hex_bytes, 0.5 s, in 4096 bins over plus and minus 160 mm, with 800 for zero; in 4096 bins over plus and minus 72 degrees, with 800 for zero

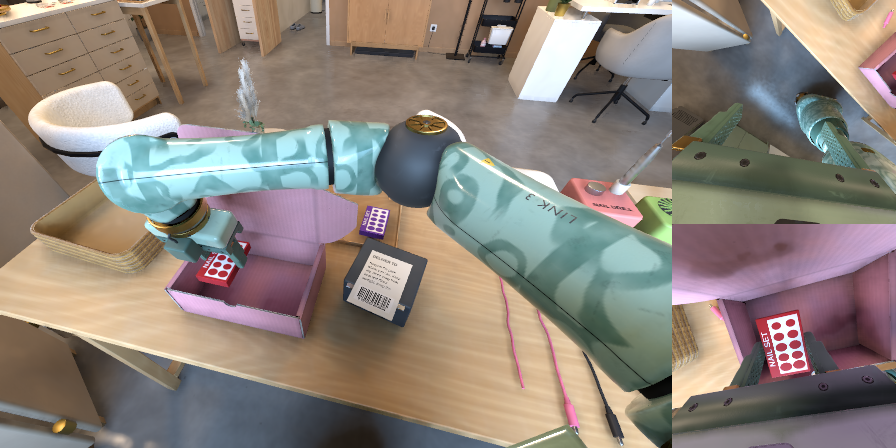R -191 385 285, 5 98 20, 97 -1 -23, 55. L -495 179 70, 0 100 0, 97 0 25, 110. Base. Head -15 47. Camera 491, 0 73 68, 100 0 0

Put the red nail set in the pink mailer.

77C7DFBA280C7FB7F5828800800800800800800000800800800800800
